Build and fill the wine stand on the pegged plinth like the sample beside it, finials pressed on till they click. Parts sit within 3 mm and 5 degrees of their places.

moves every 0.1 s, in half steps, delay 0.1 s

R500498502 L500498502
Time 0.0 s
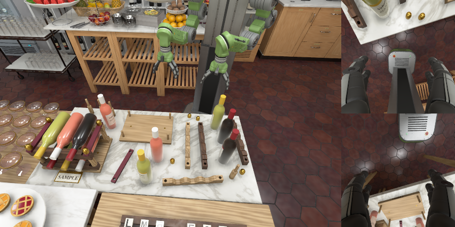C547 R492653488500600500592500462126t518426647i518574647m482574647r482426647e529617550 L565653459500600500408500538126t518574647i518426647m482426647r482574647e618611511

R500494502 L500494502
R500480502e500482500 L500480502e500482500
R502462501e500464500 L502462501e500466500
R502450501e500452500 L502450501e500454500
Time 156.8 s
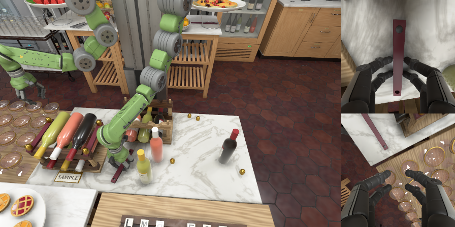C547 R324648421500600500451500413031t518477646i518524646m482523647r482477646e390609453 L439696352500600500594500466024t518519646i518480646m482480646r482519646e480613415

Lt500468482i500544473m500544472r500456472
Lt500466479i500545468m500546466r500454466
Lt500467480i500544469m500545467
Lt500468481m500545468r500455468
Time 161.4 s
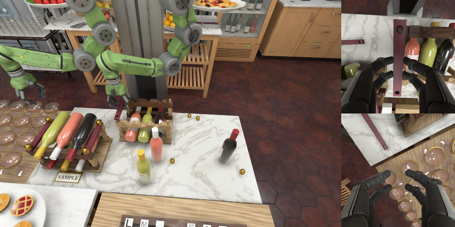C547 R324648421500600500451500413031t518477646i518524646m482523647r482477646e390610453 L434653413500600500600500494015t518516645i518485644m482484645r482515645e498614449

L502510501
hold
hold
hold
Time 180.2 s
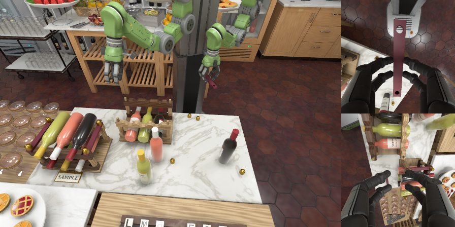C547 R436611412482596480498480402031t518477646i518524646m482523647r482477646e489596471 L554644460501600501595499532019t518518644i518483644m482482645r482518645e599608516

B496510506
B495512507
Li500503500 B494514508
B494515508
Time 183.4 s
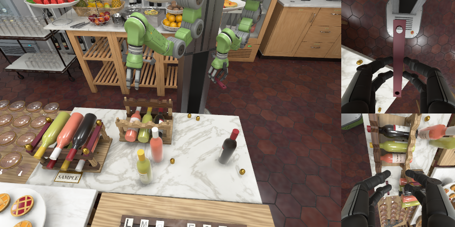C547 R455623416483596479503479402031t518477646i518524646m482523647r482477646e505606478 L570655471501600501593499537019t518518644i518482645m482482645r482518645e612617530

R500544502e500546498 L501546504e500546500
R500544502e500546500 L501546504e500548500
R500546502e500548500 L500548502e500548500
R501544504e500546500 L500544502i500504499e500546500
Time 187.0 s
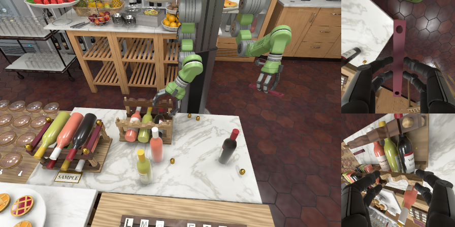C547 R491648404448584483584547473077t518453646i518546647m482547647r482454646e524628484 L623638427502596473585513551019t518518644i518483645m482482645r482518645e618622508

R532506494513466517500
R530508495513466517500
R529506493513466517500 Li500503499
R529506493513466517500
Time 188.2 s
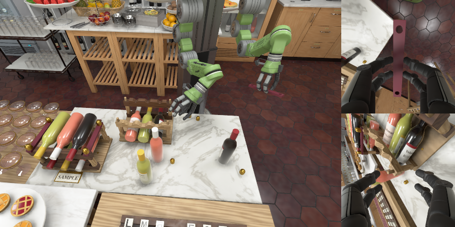C547 R508653398437568462554573541077t518453646i518546647m482547647r482454646e527632492 L623639427502596473585513551019t518518644i518482645m482482645r482518645e618622508

R512502499
R504500501500496502500
hold
Lr500498499
R504500501503494503500
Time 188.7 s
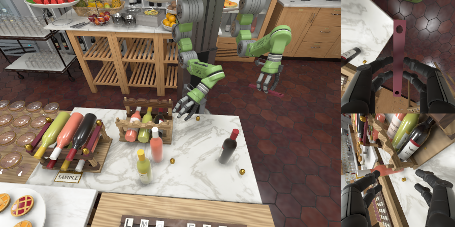C547 R512653396437565457543575550077t518453646i518546647m482547647r482454646e527633494 L623639427502596473585513551019t518518644i518483645m482482645r482517645e618622508

R514504498507482511500
R524506496509472518500
R530508495509468520500
R529508493509466520500
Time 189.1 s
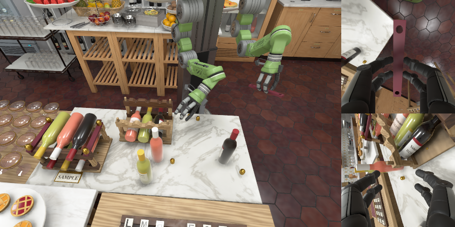C547 R514654396438562452532576557077t518453646i518546647m482547647r482454646e526633496 L623639427502596473585513551019t518518644i518482645m482482645r482518645e618622508

R529506493508466523500
R527506493508468523500 Lm500502499
R529508493508468523500 Li500503499
R527508493508468523500
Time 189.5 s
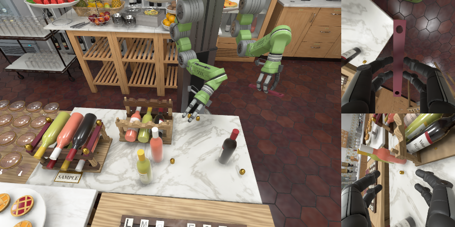C547 R520656393441556442505575566077t518453646i518546647m482547647r482454646e525634499 L623639427502596473585513551019t518518644i518482645m482482645r482518645e618622508

R529506493508466523500
R529506493506466523500
R529508493506468523500
R529508493504468524500
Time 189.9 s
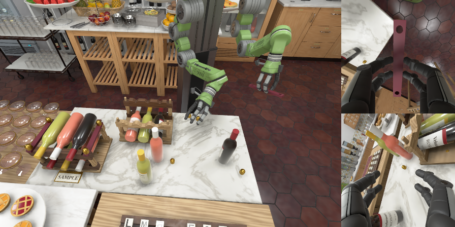C547 R526657391447550432477569568077t518453646i518546647m482547647r482454646e524635502 L623639427502596473585513551019t518518644i518483645m482482645r482518645e618622508

R529506493504468524500 Li500503498
R529508493504468524500
R529508493504468524500
R529508493504468524500
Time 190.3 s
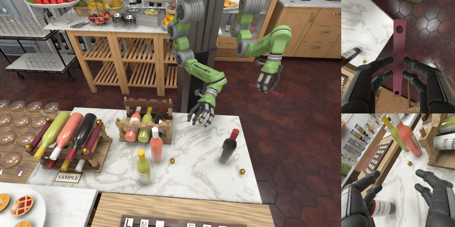C547 R533659389455544422451561562077t518453646i518546647m482547647r482454646e522636504 L623639427502596473585513551019t518518644i518483644m482482645r482518645e618622508

R531506492502468524500 Lm500503500
R531508492500468525500 Li500503500
R531508490500468525500
R531510490500468525500
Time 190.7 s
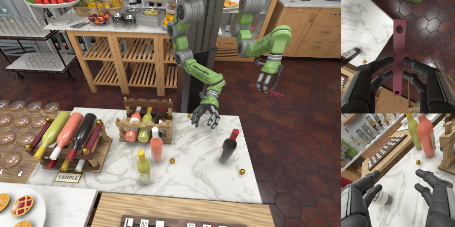C547 R540660387466538414428549550077t518453646i518546647m482547647r482454646e521636507 L623639427502596473585513551019t518518644i518482644m482482645r482518645e618622508

R532508490500468525500
R535508491498468525500
R535508491498468525500
R534510489496468524500
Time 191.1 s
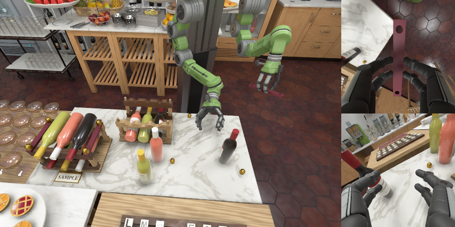C547 R547662384480533408411534532077t518453646i518546647m482547647r482454646e520637508 L623639427502596473585513551019t518518644i518482645m482482645r482518645e618622508

R534510489496468524500 Lm500502499
R538510488496468524500
R540508488494468524500
R538510486493470522500
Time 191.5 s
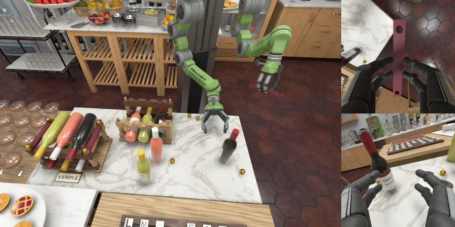C547 R555664381495528404402518510077t518453646i518546647m482547647r482454646e520637508 L623639427502596473585513551019t518518644i518482645m482482645r482518645e618622508

R532508488493474520500 Lt500497500
R527506491496480516500
R522504497497486511500
R514500498498490507500 Lt500498499i500504499
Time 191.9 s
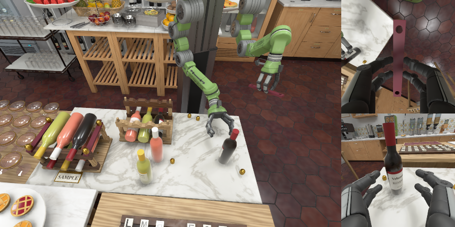C547 R562667379509525404400503491077t518453646i518546647m482547647r482454646e521638507 L623639427502596473585513551019t518517645i518482645m482482645r482518645e618622508

R506500500
Lm500502499
hold
Lr500498499
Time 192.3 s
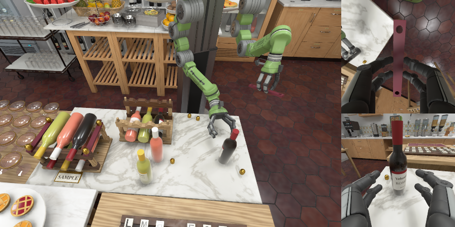C547 R564667378513524404401500487077t518453646i518546647m482547647r482454646e522637506 L623639427502596473585513551019t518518645i518483645m482482645r482518645e618622508

hold
hold
L499500502
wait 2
Li500503498
hold
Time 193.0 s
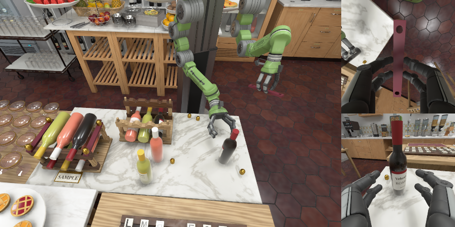C547 R564667378513524404401500487077t518453646i518546647m482547647r482454646e522637506 L623639427502596473585513551019t518518645i518483645m482482645r482518645e618622508

R500498500
R500502485 Lt500498499
R502506468
R506510451
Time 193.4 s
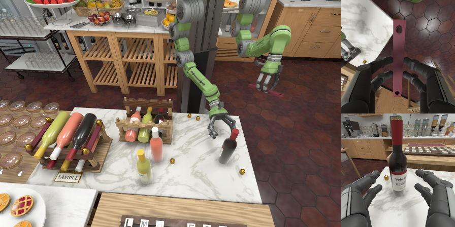C547 R564667376513524404401500487077t518453646i518546647m482547647r482454646e522638505 L623639428502596473585513551019t518518644i518483644m482482645r482518645e618622508

R509514440 Li500503499r500497499
R506514443 Lt500498499i500503500
R504510458t500503500i500498500m500498500r500503500
R504506474t500506500i500495500m500496500r500505500 L499498502
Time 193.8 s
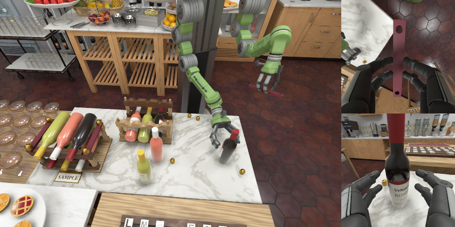C547 R566670364512524404401500487077t518453646i518546647m482547647r482454646e527639495 L623639427502596473585513551019t518518644i518482644m482482645r482518645e618622508

R502502485r500505500
R500500494t500504500i500495500m500495500r500505500
Rt500502500m500495500 Li500504499r500498500
Rt500507499i500489499m500489499r500511499
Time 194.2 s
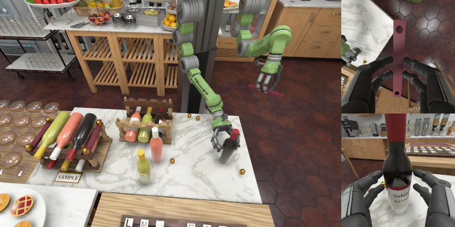C547 R566671361513524404401500487066t518459646i518541647m482542647r482459646e529639491 L623639427502596473585513551019t518518644i518482645m482482645r482518645e618622508

Rt500501500i500498500m500499500r500502500
Rt500505500i500495500m500496500r500505500 Lt500498499
Rt500504500i500495500m500495500r500500501 Li500503499m500503500
Rt500505500i500495500m500495500 Lr500497499
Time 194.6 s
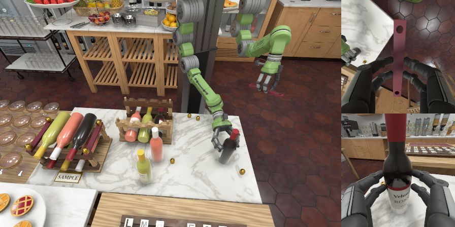C547 R566671361513524404401500487056t518464646i518536646m482537647r482464646e529639491 L623639427502596473585513551019t518518644i518483645m482482645r482518645e618622508

Rt500501500i500499500m500499500r500501500
Rt500515497i500479495m500479495r500523495
Rt500530490i500458484m500458484r500543483
Rt500540482i500446471m500446471r500554471 Lm500502499
Rt500539483m500447472r500553472
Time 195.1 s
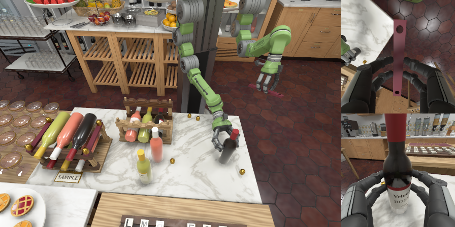C547 R566671361513524404401500487051t518467646i518533646m482534646r482466646e529639491 L623639427502596473585513551019t518518644i518483645m482482645r482518645e618622508

Rt500538484r500552473
Rt500537484
Lm500502499
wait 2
Li500502499
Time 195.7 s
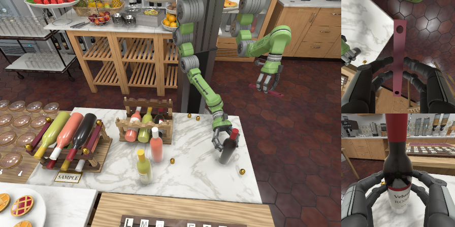C547 R566671361513524404401500487049t518468646i518533646m482534646r482468646e529639491 L623639427502596473585513551019t518518644i518483645m482482645r482518645e618622508

Lt500497500
hold
R499500502
hold
Lt500498499
Li500503499m500503499
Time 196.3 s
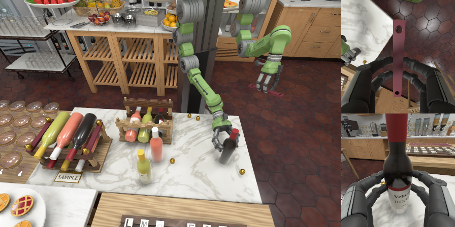C547 R566671361513524404401500487049t518468646i518533646m482534646r482468646e529639490 L623639427502596473585513551019t518517645i518482645m482482645r482517645e618622508

R499494502
R499484502
R495462505500502498500
R485430508496508491500
R471410516490516484500 Li500504499
